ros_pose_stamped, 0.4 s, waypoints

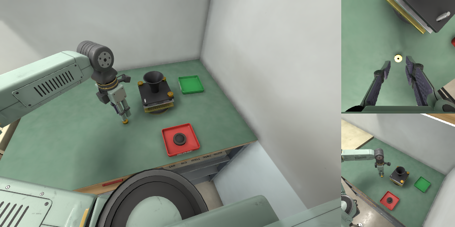R 626 84 74, 0 0 -100, -77 -64 0, 38. Base. Head -15 52. Camera 229 -20 520, 60 -16 -79, -26 -96 0
pose: {position: {x: 0.6257, y: 0.0835, z: 0.0744}, orientation: {x: 0.906, y: -0.424, z: -0.001, w: 0.001}}
gripper: {position: 0.0379}
base: {forward: 0.0000, left: 0.0000, turn_left: 0.000}
head: {pan: -0.266, tilt: 0.905}

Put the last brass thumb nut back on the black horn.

pose: {position: {x: 0.6243, y: 0.0842, z: 0.0269}, orientation: {x: 0.905, y: -0.425, z: 0.001, w: 0.000}}
base: {forward: -0.0001, left: 0.0000, turn_left: 0.000}
